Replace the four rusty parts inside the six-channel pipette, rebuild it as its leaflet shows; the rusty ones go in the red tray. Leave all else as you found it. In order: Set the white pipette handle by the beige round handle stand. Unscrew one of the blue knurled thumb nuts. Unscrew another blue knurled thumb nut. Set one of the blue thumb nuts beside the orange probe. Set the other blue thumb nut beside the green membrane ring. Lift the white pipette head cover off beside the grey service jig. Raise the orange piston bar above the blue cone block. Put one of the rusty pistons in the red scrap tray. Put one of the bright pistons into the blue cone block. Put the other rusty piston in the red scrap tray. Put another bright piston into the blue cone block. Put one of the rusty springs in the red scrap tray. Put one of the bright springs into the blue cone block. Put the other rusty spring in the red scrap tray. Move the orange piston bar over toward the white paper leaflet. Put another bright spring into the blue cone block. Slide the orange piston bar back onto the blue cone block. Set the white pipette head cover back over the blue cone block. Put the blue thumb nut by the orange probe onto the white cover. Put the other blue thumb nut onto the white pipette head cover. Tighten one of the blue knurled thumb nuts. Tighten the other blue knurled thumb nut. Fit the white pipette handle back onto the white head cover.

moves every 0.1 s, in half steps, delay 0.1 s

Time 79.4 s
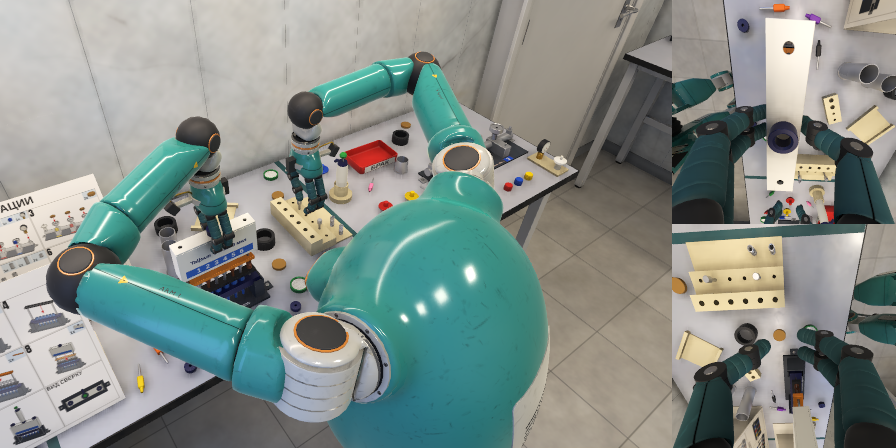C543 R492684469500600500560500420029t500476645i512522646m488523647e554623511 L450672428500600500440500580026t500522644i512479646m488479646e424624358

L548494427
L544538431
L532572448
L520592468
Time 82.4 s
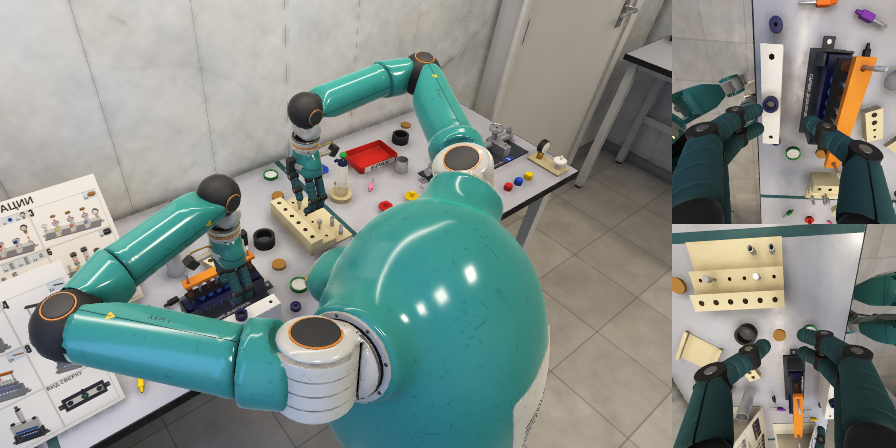C543 R492684469500600500560500420029t500476645i512522646m488523647e554623511 L456687414500600500440500580045t500532645i512469647m488470646e421633349

L453438548
L454468547
L460496540
L472518525
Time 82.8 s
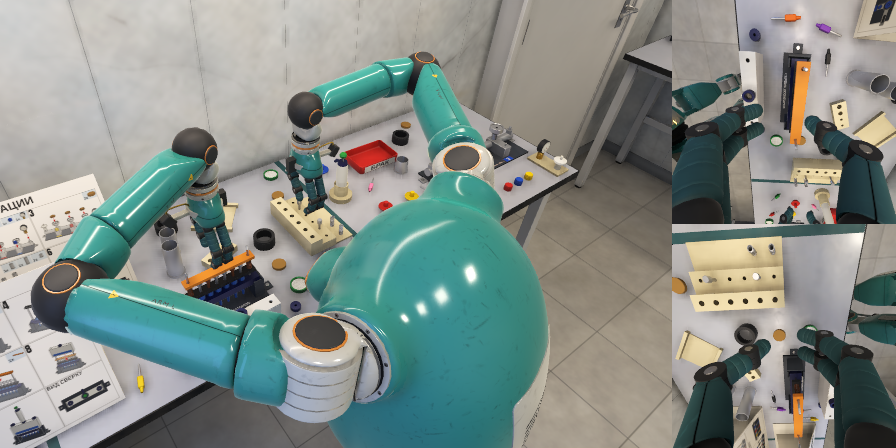C543 R492684469500600500560500420029t500476645i512522646m488523647e554623511 L447677424500600499440501580045t500532645i512469647m488470646e423629355

L487526513
L496520504
hold
hold
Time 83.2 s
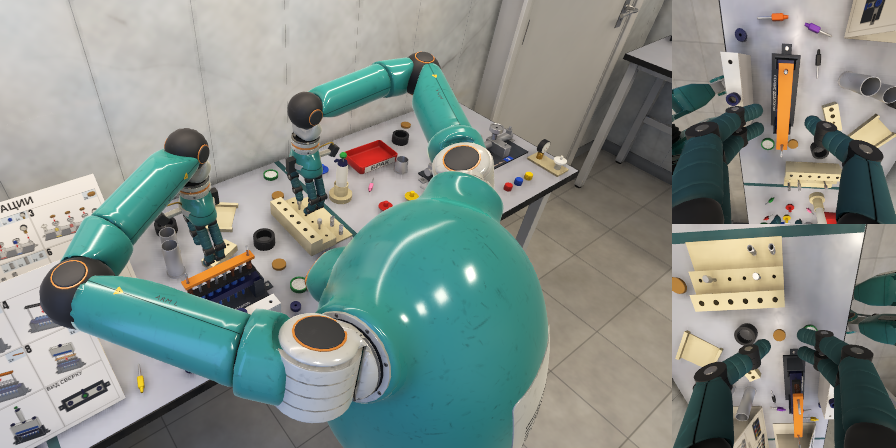C543 R492684469500600500560500420029t500476645i512522646m488523647e554623511 L444681427500600500440500580045t500532645i512469647m488470646e423631356

hold
hold
L510506506t500496500i500505500m500505500
L519514515
L521526516t500496500i500505500
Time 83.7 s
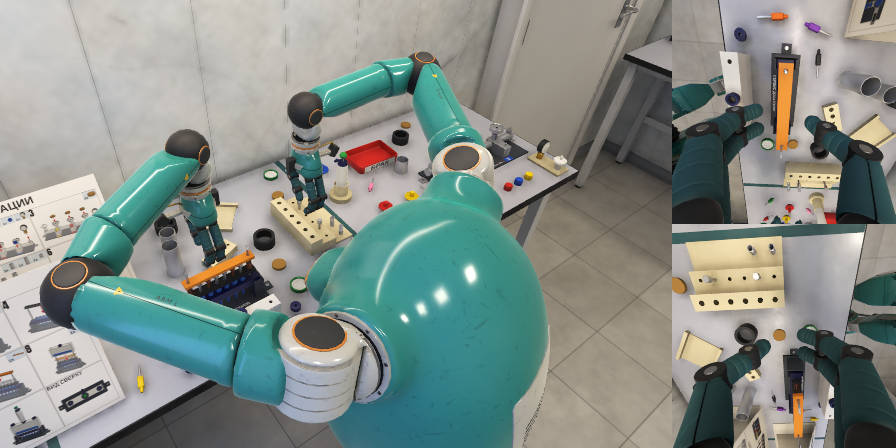C543 R492684469500600500560500420029t500476645i512522646m488523647e554623511 L446682428500600500440500580040t500529645i512472647m488473646e423631357

L518534513t500499500i500501500m500501500
L510542506t500494499i500505499m500505499
L503548501t500499500i500502500m500501500
L500544500t500493499i500506499m500506499
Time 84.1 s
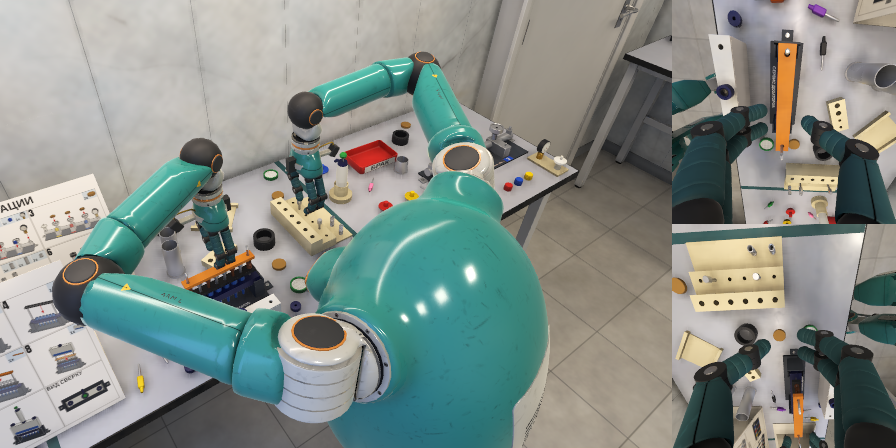C543 R492684469500600500560500420029t500476645i512522646m488523647e554623511 L448690430500600500440500580033t500526645i512475646m488476646e424636359

L498536501t500501501i500499501m500499501
L500528500
L500520500
L500512500i500499500
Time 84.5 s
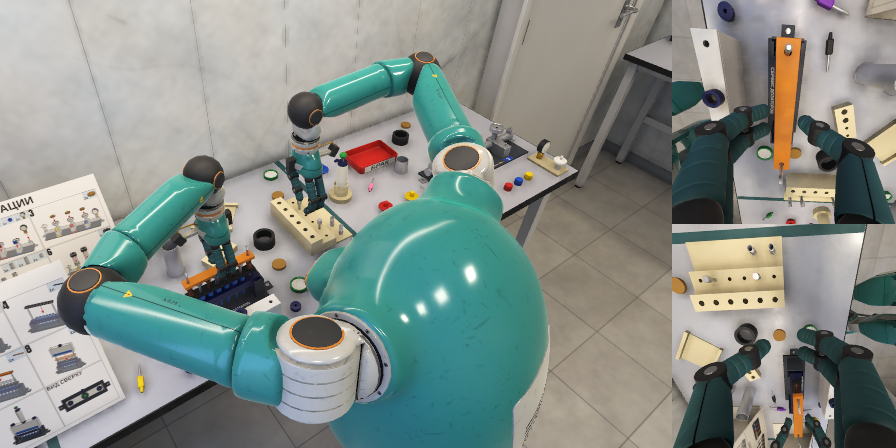C543 R492684469500600500560500420029t500476645i512522646m488523647e554623511 L448698430500600500440500580033t500526645i512476647m488476647e424640359

Lm500499500
hold
hold
Lt500495500i500505500m500505500
hold
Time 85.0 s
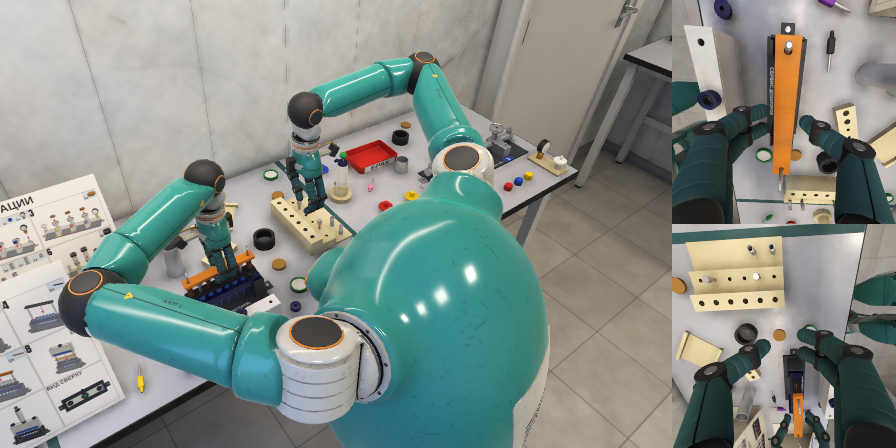C543 R492684469500600500560500420029t500476645i512522646m488523647e554623511 L448698430500600500440500580029t500524646i512477647m488477647e424640359

Lt500495500i500505500m500505500
Lt500495500i500505500m500506500
Lt500495500i500505500m500505500
Lt500495500i500505500m500506500
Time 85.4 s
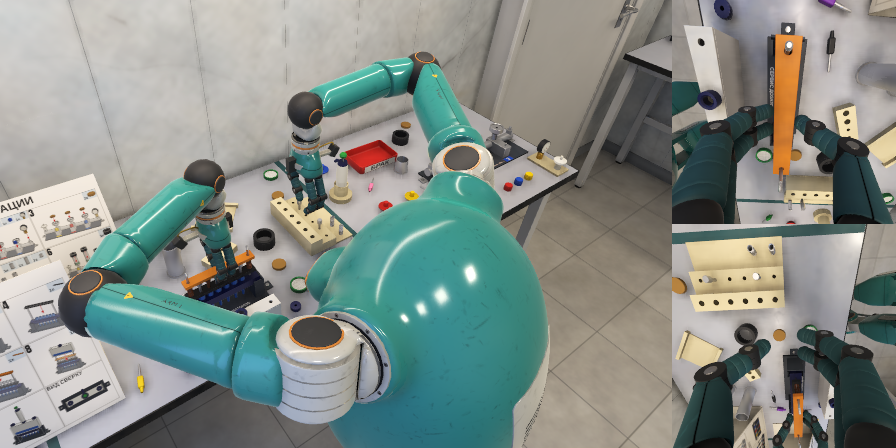C543 R492684469500600500560500420029t500476645i512522646m488523647e554623511 L448698430500600500440500580019t500519646i512483647m488483647e424640359

Lt500499499i500501499m500502499
Lt500493497i500505498m500506498
Lt500486494i500510496m500510496
Lt500483493i500512495m500512495
Lm500513495
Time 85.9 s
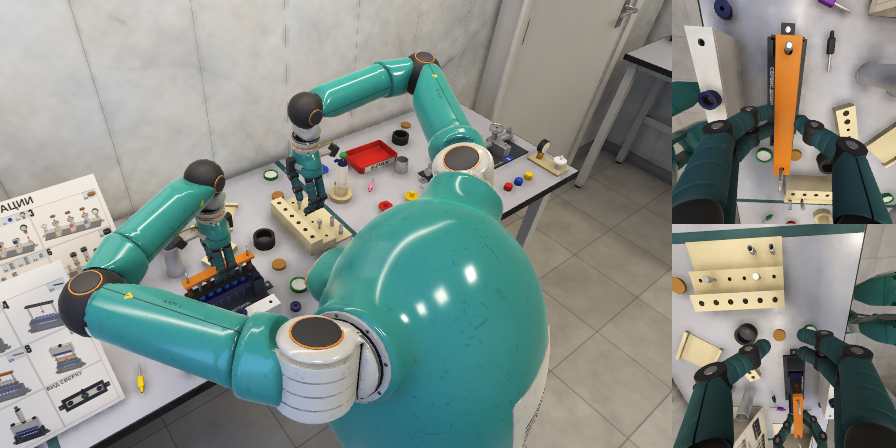C543 R492684469500600500560500420029t500476645i512522646m488523647e554623511 L448698430500600500440500580017t500518645i512483646m488483647e424640359

Li500512496
hold
hold
Rt500501500m500498499 L500484500
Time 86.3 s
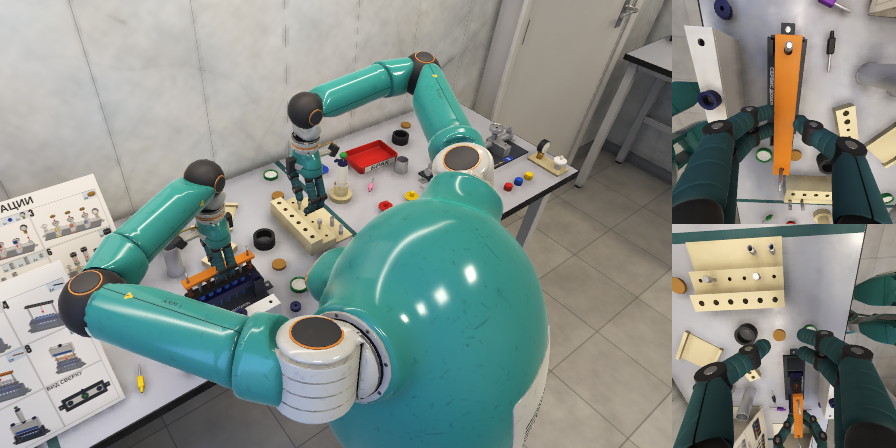C543 R492684469500600500560500420029t500476645i512522646m488523647e554623511 L448698430500600500440500580017t500517645i512484646m488484647e424640359

Rt500506498i500496499m500494498 L500468500
Rt500502500i500499500m500498500 L499452498
R498500496t500507498i500495499m500495499 L497442495
R484498486t500500501i500499500m500500501 L489436479
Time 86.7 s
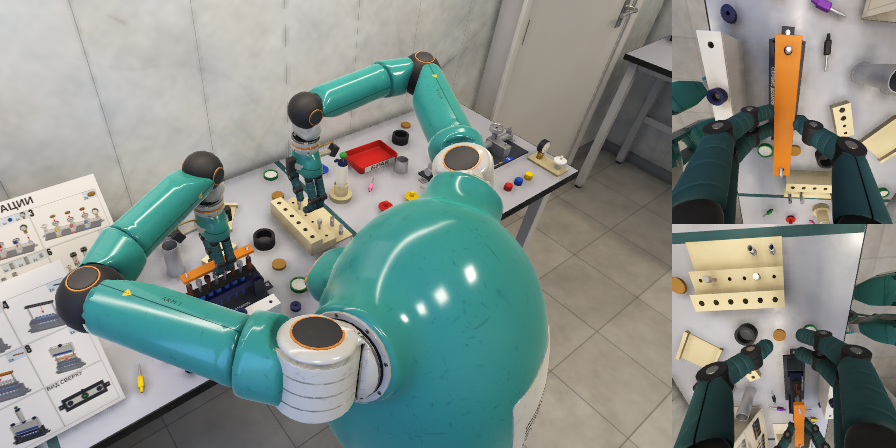C543 R492684469500600500560500420022t500480644i512520646m488519646e553623511 L448689430500600500440500580017t500517645i512484646m488484647e424635359

R468494471t500498501i500500501m500501501 L478436460
R453492459 L466452437
R441492449 L458468420
R433490442m500501500 L454478413
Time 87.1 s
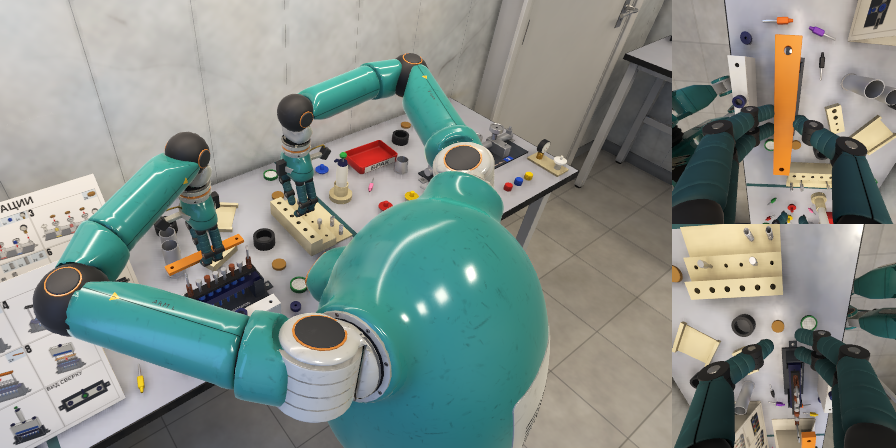C543 R484683462500600500560500420024t500479645i512520647m488520647e540624508 L442679419500600500440500580017t500517645i512484646m488484647e421629345

R425488435e406496460 L452480412
R422488429e406492451 L452480412
R422488429e410494445 L454482413499500498500
R420488430e416496439 L454482413
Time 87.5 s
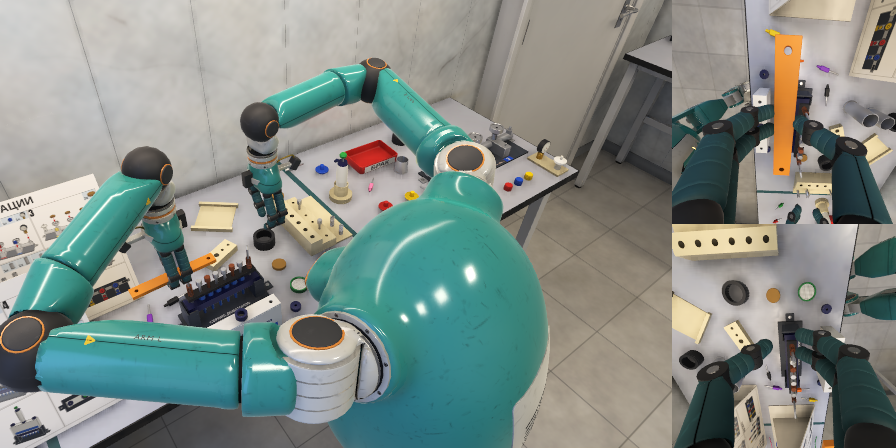C543 R465680445501600500560500420024t500479645i512520647m488520647e519623497 L430673398500600500440500580017t500517645i512484646m488484647e420626324

R421488432e422496434 L452482414
R424488433e430496432 L452482414
R431494438e440498434 L455490415
R443506448e452504441 L458512425500500500500
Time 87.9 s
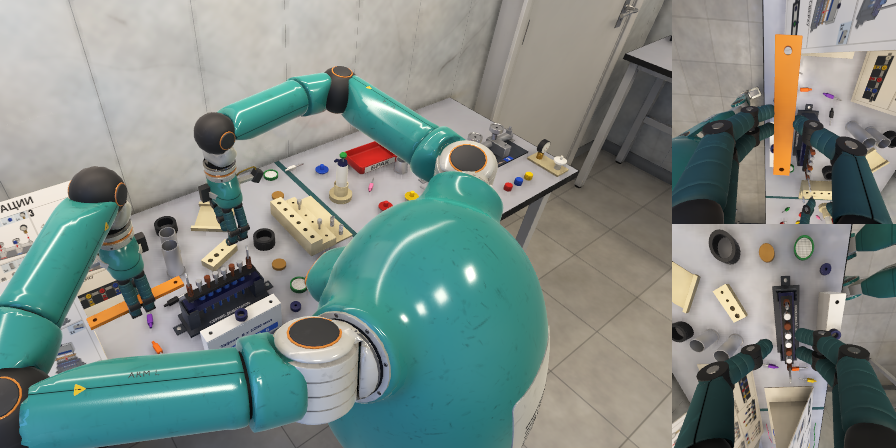C543 R450678432501600500560500420024t500479645i512520647m488520647e503623482 L421670381500600500440500580017t500517645i512484646m488484647e426623305

R455516460e466508454 L465534439
R472528476 L476550456
R487530491 L483550471
R495518498 L488540481
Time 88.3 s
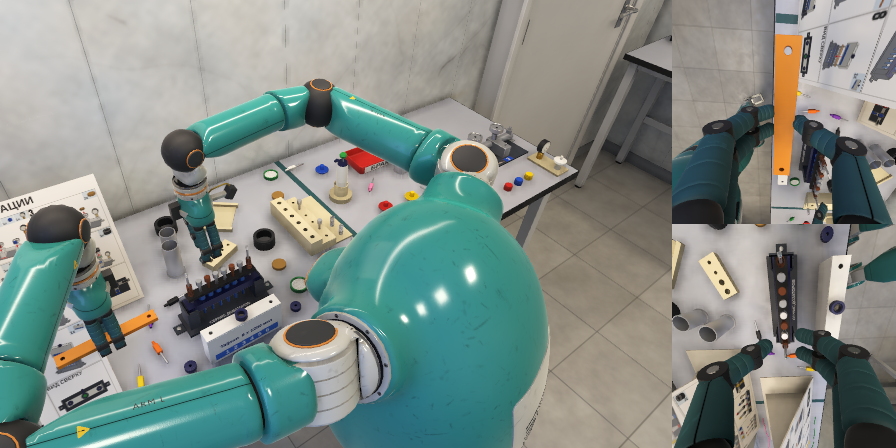C543 R442682425501600501560500420024t500479645i512520647m488520647e497625475 L414678368500600500441500580017t500517645i512484646m488484647e430625295

R500506500 L493530486
L496516491
hold
hold
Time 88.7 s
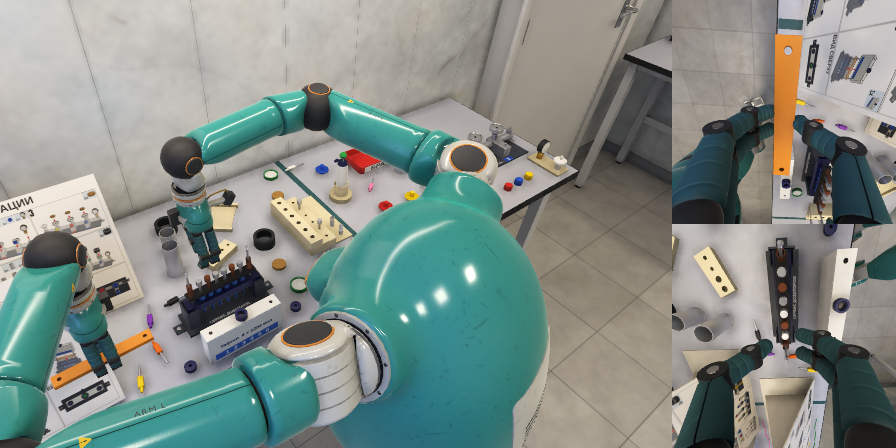C543 R442684424500600501560500420024t500479645i512520647m488520647e497626475 L413684366500600500441500580017t500517645i512484646m488484647e431626293

hold
R499516503
R499534503
R499546503
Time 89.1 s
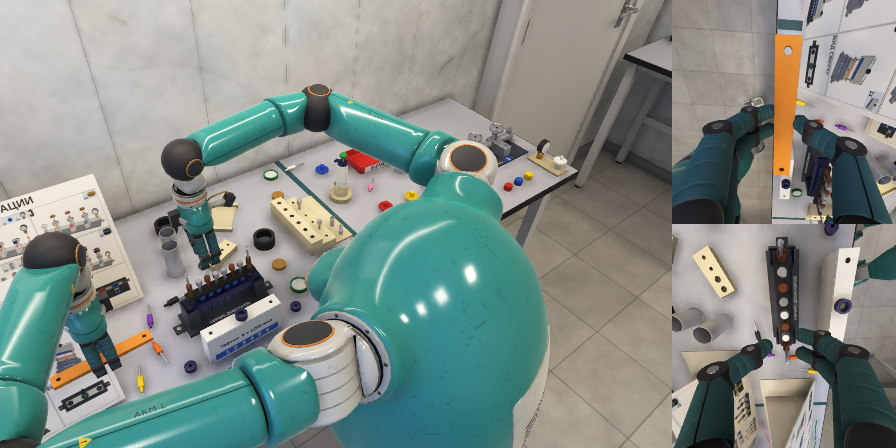C543 R442687425500600500560500420024t500479645i512520647m488520647e497628475 L413684366500600500441500580017t500517645i512484646m488484647e431626293

R499550503
R498550501
R500544500
R500536500
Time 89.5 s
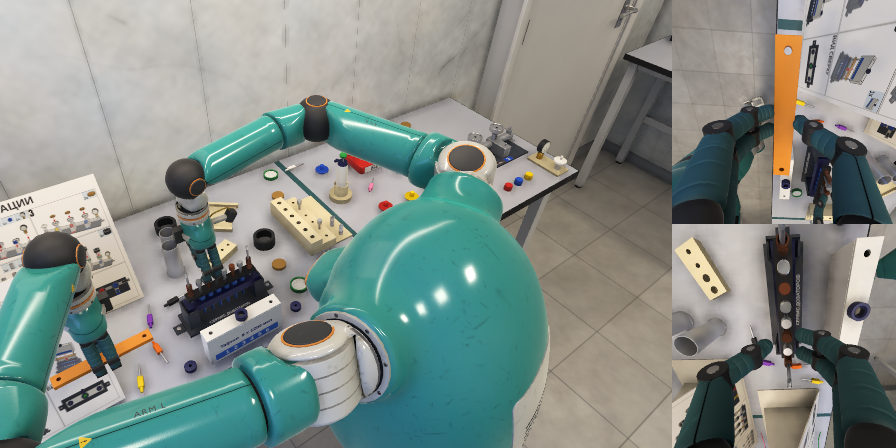C543 R441698425500600500560500420024t500479645i512520647m488520647e497634475 L413684366500600500441500580017t500517645i512484646m488484647e431626293

R500526500
R500514500
hold
hold
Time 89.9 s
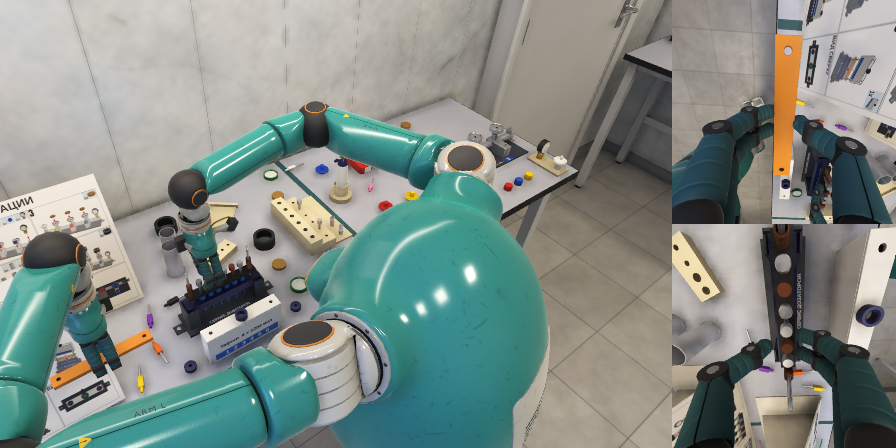C543 R441701425500600500560500420024t500479645i512520647m488520647e497636475 L413684366500600500441500580017t500517645i512484646m488484647e431626293

Rt500504500i500495500m500496500
Rt500505500m500495500
Ri500495500m500495500
Rt500505500i500495500m500495500
Rt500505500i500495500m500495500
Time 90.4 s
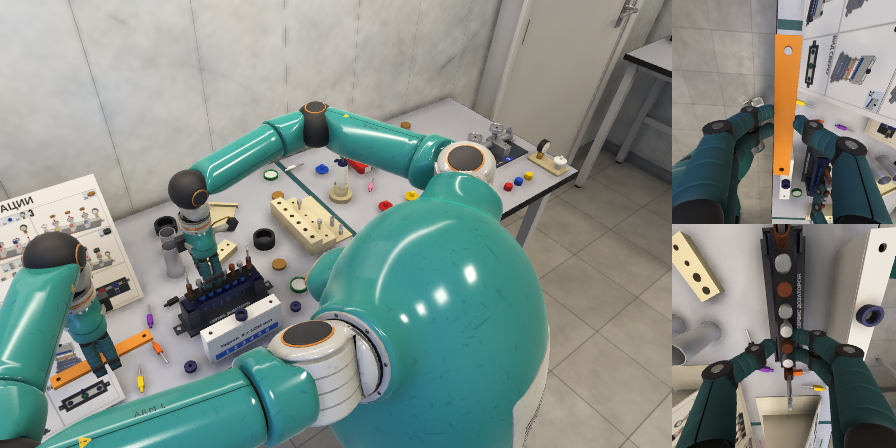C543 R441701425500600500560500420014t500484645i512515647m488515647e497636475 L413684366500600500441500580017t500517645i512484646m488484647e431626293

Ri500494500m500495500
Rt500505500i500494500m500494500
Rt500505500i500494500m500494500
Rt500499500i500494500m500497500
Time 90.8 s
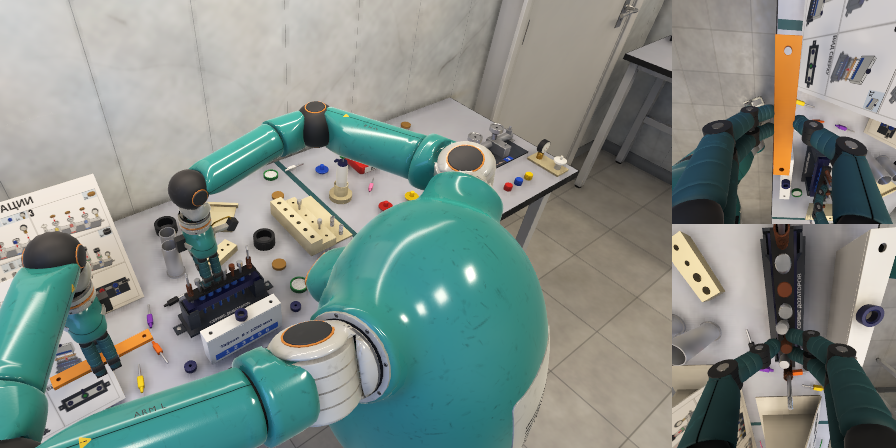C543 R441701425500600500560500420004t500489646i512509647m488510647e497636475 L413684366500600500441500580017t500517645i512484646m488484647e431626293

Rt500502498i500498498m500498498
Rt500503498i500499498
Rt500506499i500498499m500497499
hold
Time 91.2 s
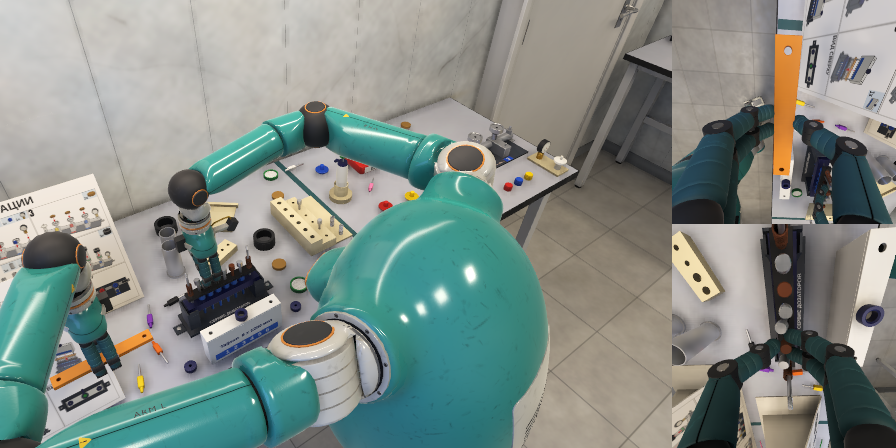C543 R441701425500600500560500420003t500489645i512508647m488510647e497636475 L413684366500600500441500580017t500517645i512484646m488484647e431626293

hold
hold
R500484500
R500464500e501474502
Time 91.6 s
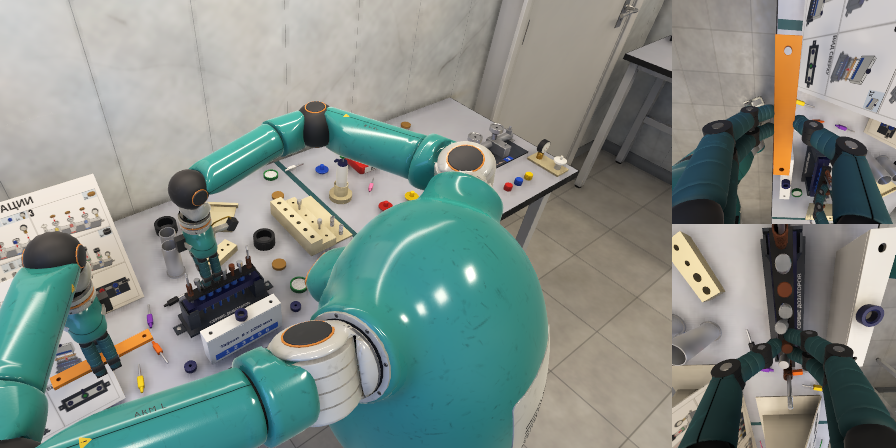C543 R441700425500600500560500420002t500490646i512508647m488510647e497636475 L413684366500600500441500580017t500517645i512484646m488484647e431626293

R500446500e501464502
R502434499e503462501
R503418501e504454500
R506410508503502501500
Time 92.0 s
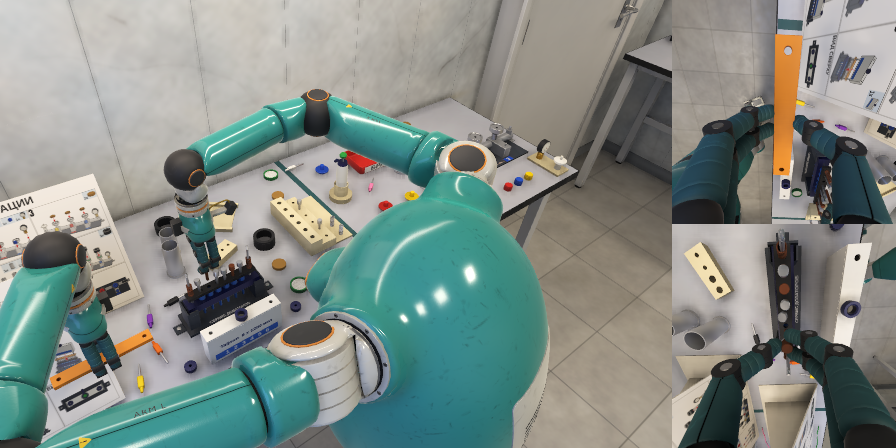C543 R442683426500600501560501420002t500490646i512508647m488510647e498627475 L412684366500600500441500580017t500517645i512484646m488484647e431626293

R521420532
R537438555504502500500
R549466576506502499500
R556490584507502501500
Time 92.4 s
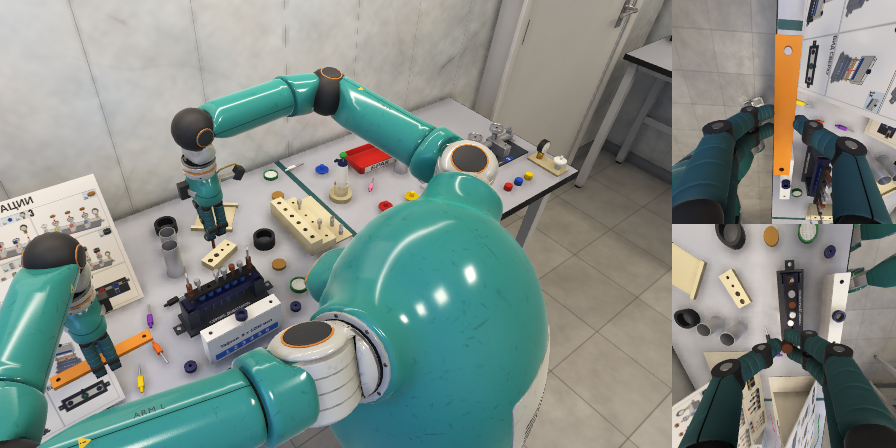C543 R450672439499600505558504419002t500490646i512508647m488510647e505619484 L413684366500600500441500580017t500517645i512484646m488484647e431626293

R558502589507502501500e570494568
R558500589507502501500e573490562
R558502589507504501500e577494555
R557502588507504501500
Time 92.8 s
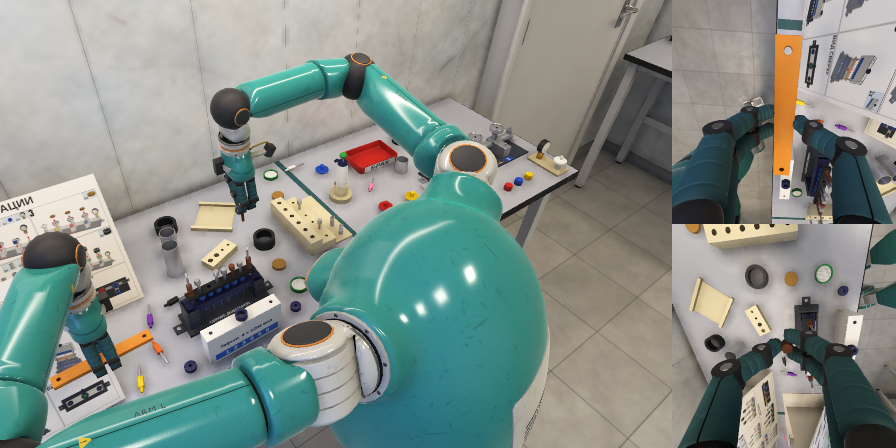C543 R461672456498600509557509418002t500490646i512508647m488510647e521618498 L413684366500600500441500580017t500517645i512484646m488484647e431626293

R558502589507504501500
R558504589509504500500
R558502589509504500500
R559502587509502500500
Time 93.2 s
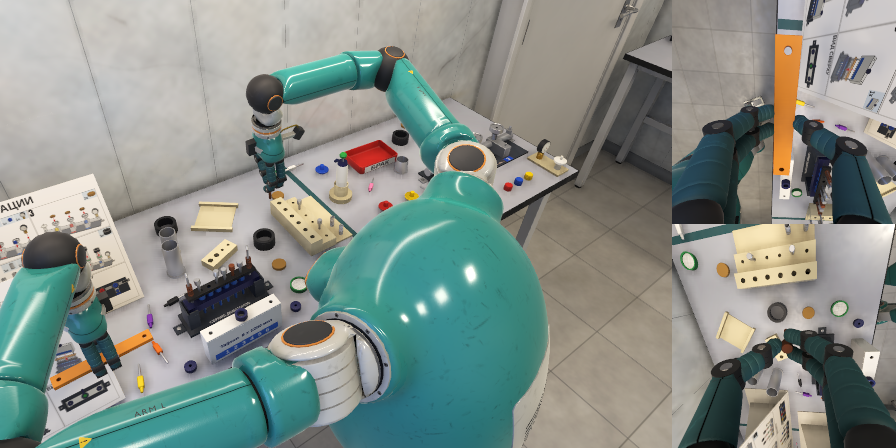C543 R476673479497599516554515417002t500490646i512508647m488510647e540618507 L412684366500600500441500580017t500517645i512484646m488484647e431626293

R559502587510502502500e589492522
R557502588508504503500e589490516
R558502589510504502500e588494510
R558502589510504502500e585496504
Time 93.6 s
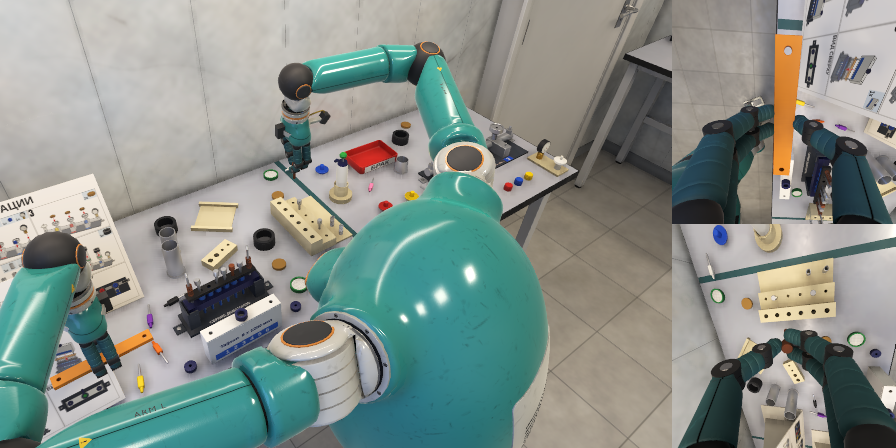C543 R489673499495597523552522417002t500490646i512508647m488510647e560617511 L413683366500600500441500580017t500517645i512484646m488484647e431626293

R558500589510504502500e582494499
R560506588509504500500e578492494
R557502588510504502500e576494491
R557500588509504504500e572494486
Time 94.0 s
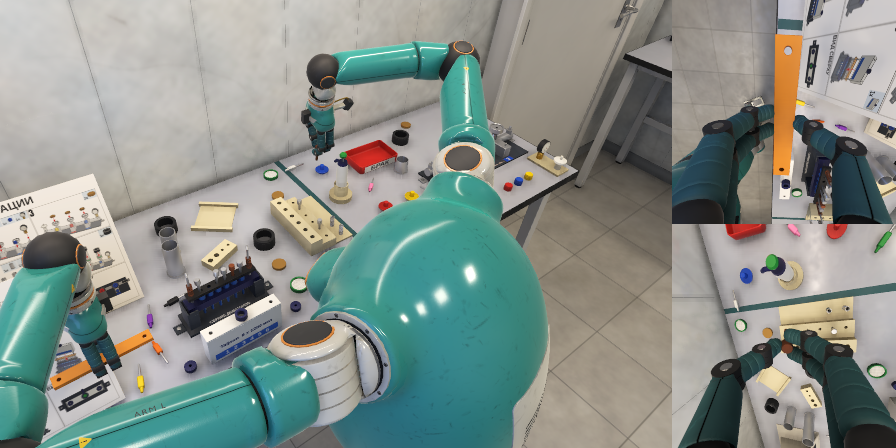C543 R500674516495596529549527417002t500490646i512508647m488510647e577616509 L413684366500600500441500580017t500517645i512484646m488484647e431626293

R557502588508504503500
R557502588508504503500
R558504589508502503500
R558504589508502503500
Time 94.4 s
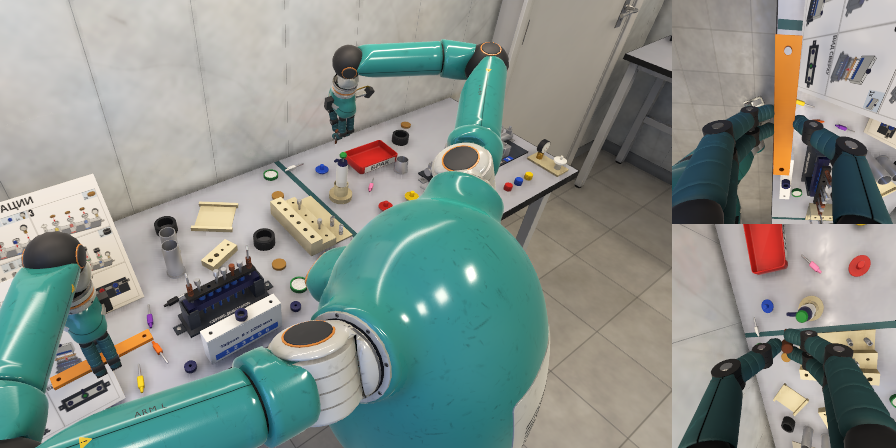C543 R513674536494594534547533418002t500490646i512508647m488510647e591614506 L413684366500600500441500580017t500517645i512484646m488484647e431626293

R557508588508502503500
R557518586508502503500
R553534583507504501500
R550548578507504501500
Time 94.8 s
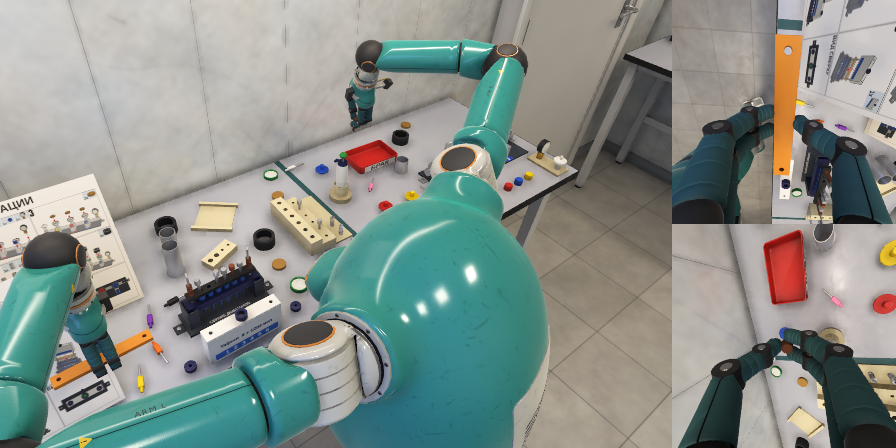C543 R525679555493592539544538419002t500490646i512508647m488510647e598614503 L413684366500600500441500580017t500517645i512484646m488484647e431626293

R546554569505502502500
R541550564505502502500
R536546554
R527542540503500501500
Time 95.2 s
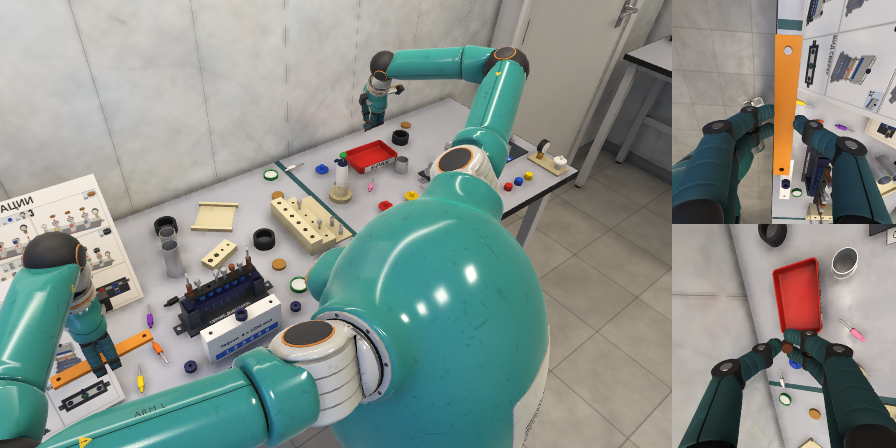C543 R534690569493590542543541420002t500490646i512508647m488510647e598616503 L413684366500600500441500580017t500517645i512484646m488484647e431626293

R515536526503500501500
R506530513
R502518504
hold
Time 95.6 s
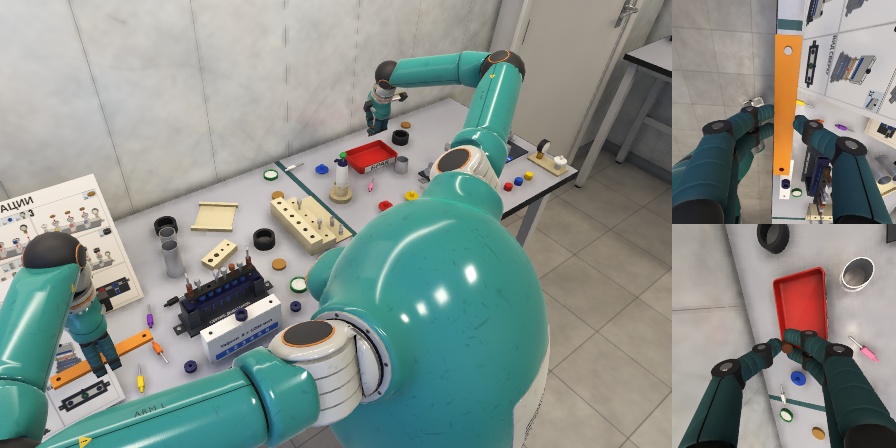C543 R537696573492590543543542420002t500490646i512508647m488510647e597618504 L413684366500600500441500580017t500517645i512484646m488484647e431626293

hold
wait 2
R501512506
R503526514
R503538523
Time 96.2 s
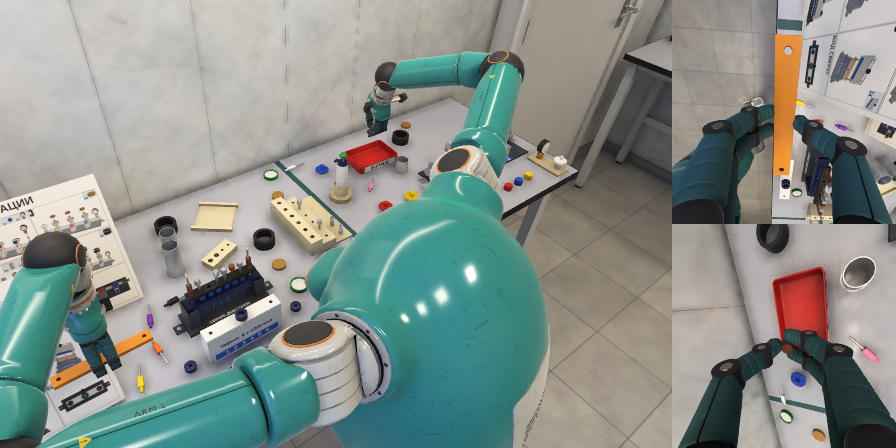C543 R537699574492590543543542420002t500490646i512508647m488510647e596619505 L413684366500600500441500580017t500517645i512484646m488484647e431626293

R505544527
R504550525e473516513
R505552522e475522513
R500548513e484522508
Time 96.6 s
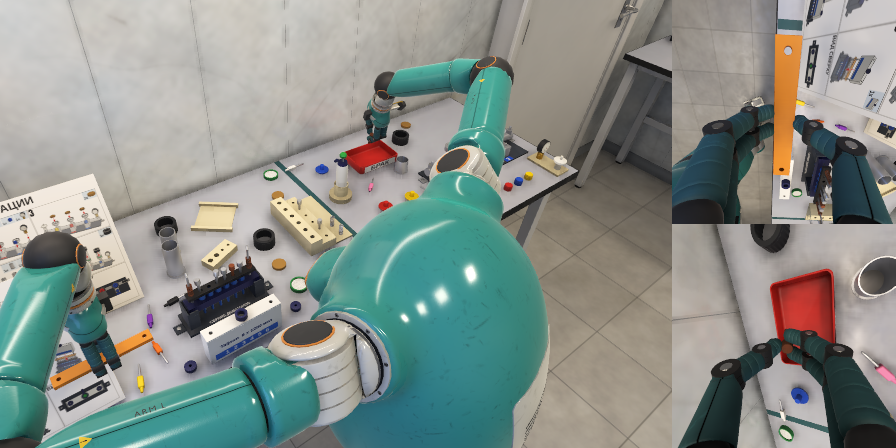C543 R538710580492590543543542420002t500490646i512508647m488510647e591624508 L413684366500600500441500580017t500517645i512484646m488484647e431626293

R503546505
R498536501
R500526500
R500514500
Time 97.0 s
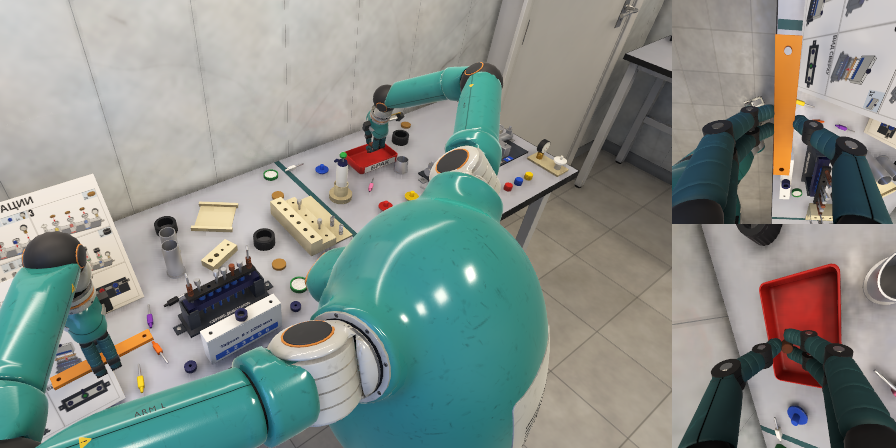C543 R538717581492590543543542420002t500490646i512508647m488510647e588628509 L413684366500600500441500580017t500517645i512484646m488484647e431626293

R500504500
hold
Rt500503498m500495498
Rt500502499m500496499
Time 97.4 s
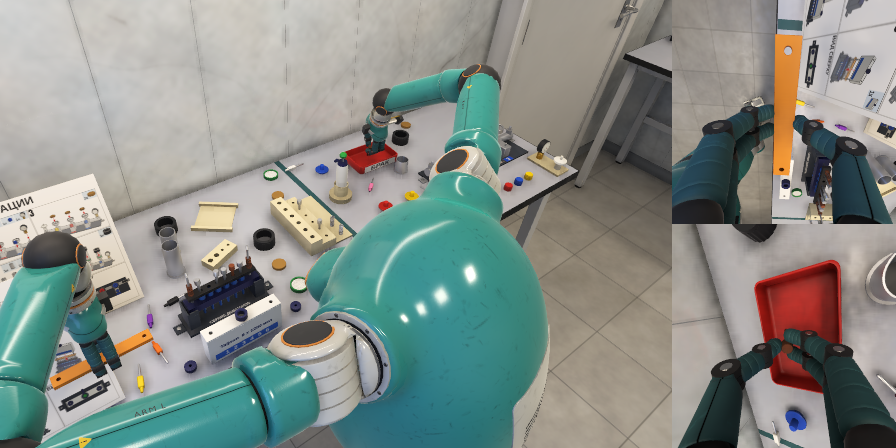C543 R538719580492590543543542420002t500490646i512508647m488510647e588628509 L413684366500600500441500580017t500517645i512484646m488484647e431626293

Rt500501500i500499500m500499500
Rt500499500i500501500m500501500
Rt500498500i500503500m500503500
Rt500497500i500504500m500504500
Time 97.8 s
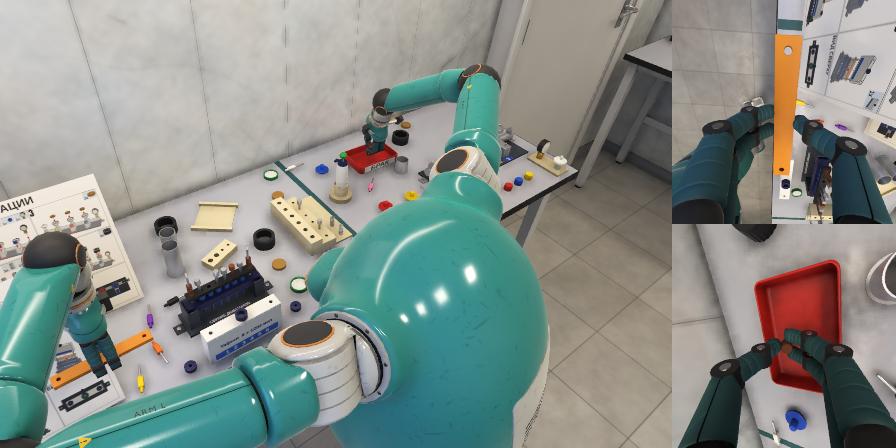C543 R538719580492590543543542420005t500488646i512509647m488511648e588628509 L413684366500600500441500580017t500517645i512484646m488484647e431626293

Rt500496500i500505500m500505500
Rt500493499i500509499m500507499
Rm500505499
Ri500505500
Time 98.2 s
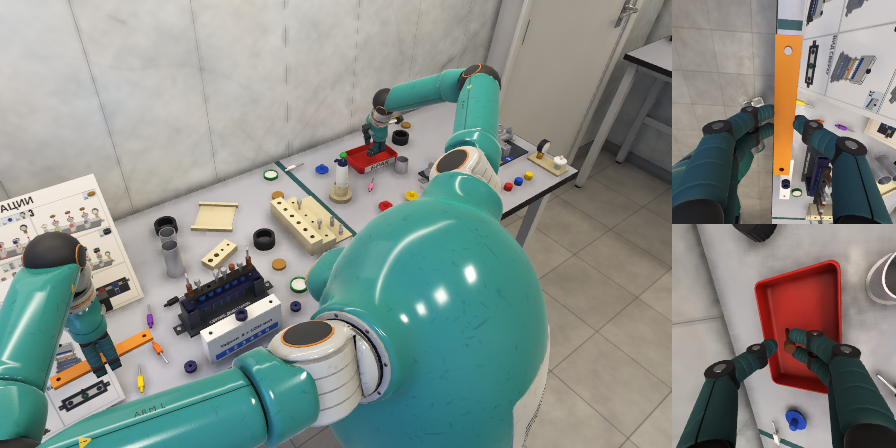C543 R538719580492590543543542420019t500481645i512517646m488518647e588628509 L413684366500600500441500580017t500517645i512484646m488484647e431626293

Rt500499500
hold
hold
Ri500499500
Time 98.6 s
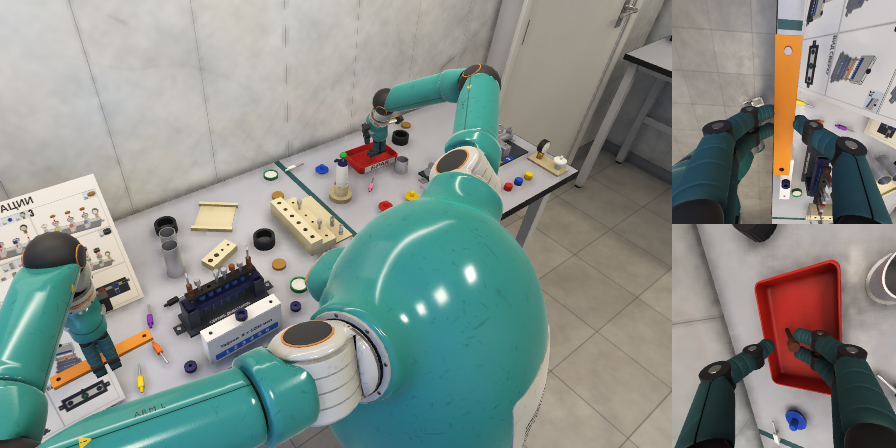C543 R538719580492590543543542420021t500481645i512519647m488519647e588628509 L413684366500600500441500580017t500517645i512484646m488484647e431626293

hold
hold
Rm500499500
hold
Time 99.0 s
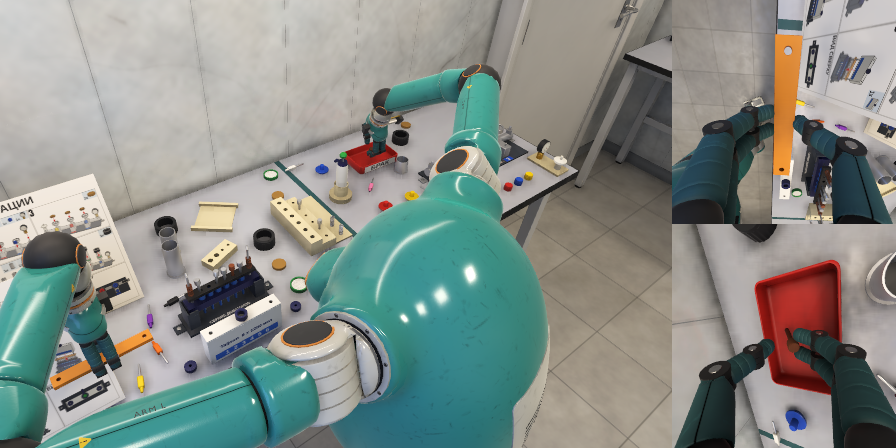C543 R538719580492590543543542420020t500481645i512518647m488519647e588628509 L413684366500600500441500580017t500517645i512484646m488484647e431626293

hold
Ri500513500
R500498500
hold
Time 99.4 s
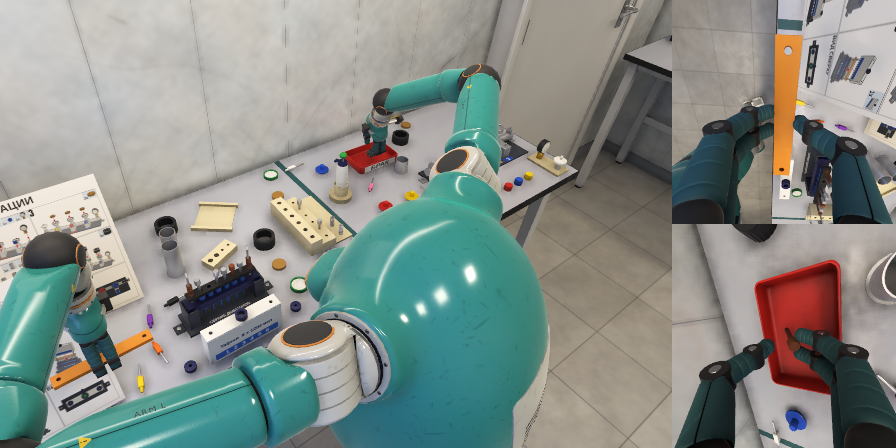C543 R538719580492590543543542420024t500481645i512526647m488518647e588628509 L413684366500600500441500580017t500517645i512484646m488484647e431626293

hold
hold
hold
hold
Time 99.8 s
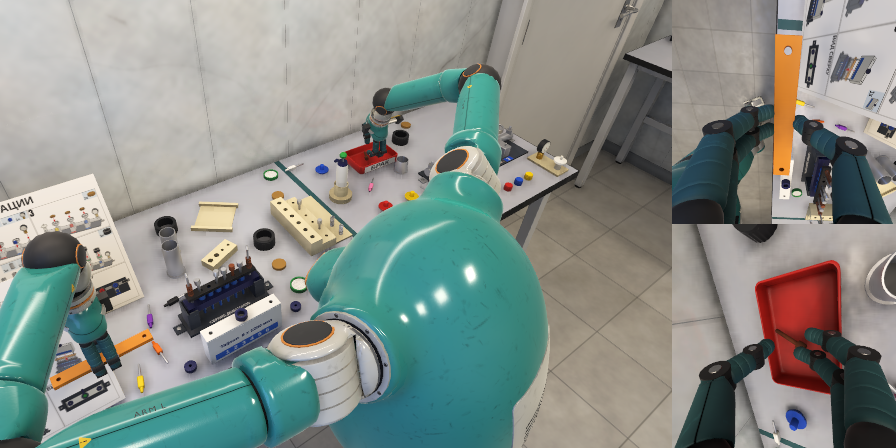C543 R538718580492590543543542420026t500481645i512531647m488518647e588628509 L413684366500600500441500580017t500517645i512484646m488484647e431626293

hold
hold
R499484498t500498500i500494500m500502500
R498466496
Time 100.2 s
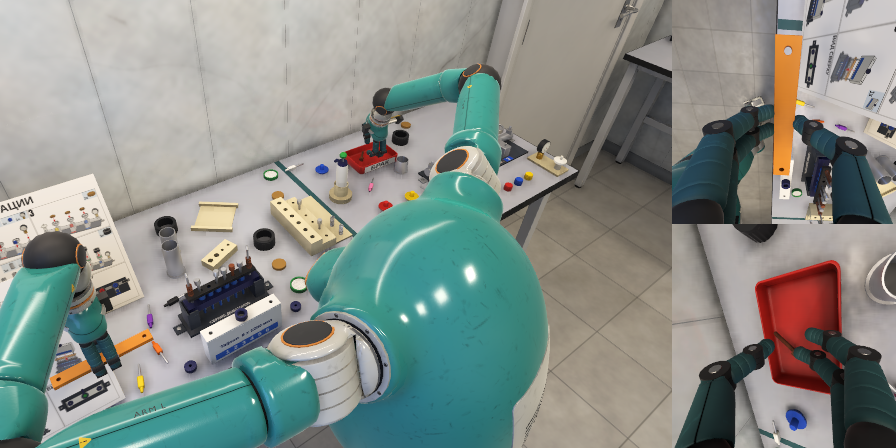C543 R538717580492590543543542420026t500481645i512530647m488518647e589627509 L413684366500600500441500580017t500517645i512484646m488484647e431626293

R495450485498500501500t500498500i500494500
R490442471497500499500i500494500
R480438452495498498500
R472438436489496496500
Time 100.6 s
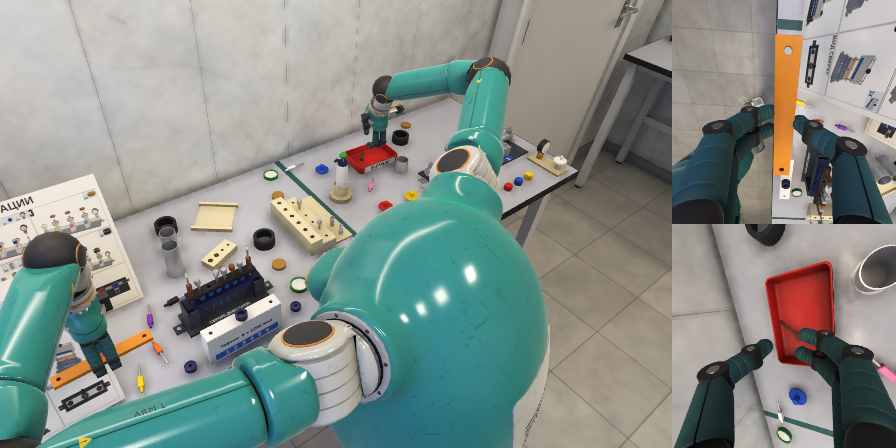C543 R535705574492591541544540419025t500479645i512522647m488520647e593621507 L413684366500600500441500580017t500517645i512484646m488484647e431626293

R467438425487496496500
R464438420486496494500
R463438418483496493500
R465442417481494494500
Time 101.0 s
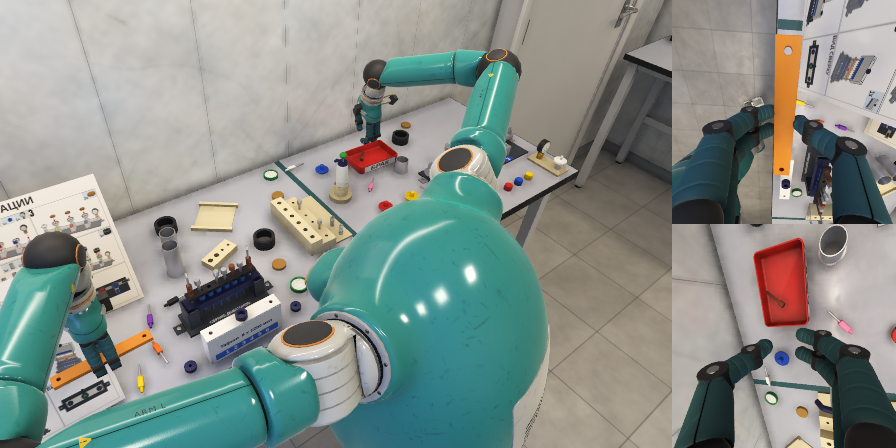C543 R527689554496595530548528417025t500479645i512521647m488520647e595616505 L413684366500600500441500580017t500517645i512484646m488484647e431626293

R462456412481494494500
R458472407481494494500 Lt500485494m500514494
R456488403481494494500
R455498402479494493500e466500513
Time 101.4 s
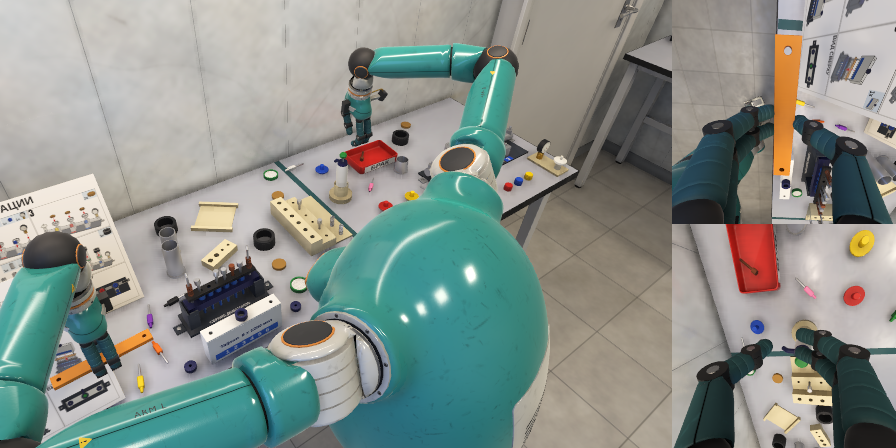C543 R519684536499598518553516416025t500479645i512521647m488520647e592616506 L413684366500600500441500580016t500518645i512484646m488484646e431626293

R455502402479494495500
R455506402482494496500
R458526403481494494500
R459536409482496496500
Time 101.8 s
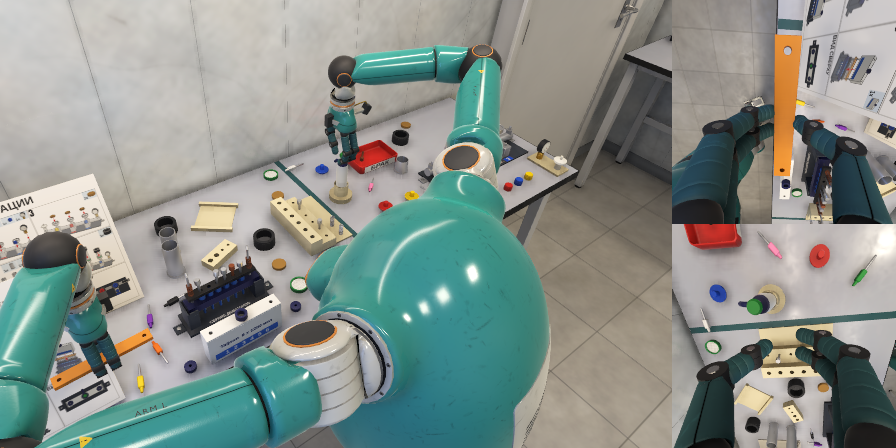C543 R510686514503600504557502418025t500479645i512521647m488520647e582618509 L413684366500600500441500580016t500518645i512484646m488484646e431625293

R461544414485496496500
R467544420487496497500e452518511
R473542433490498498500
R477540449493498499500
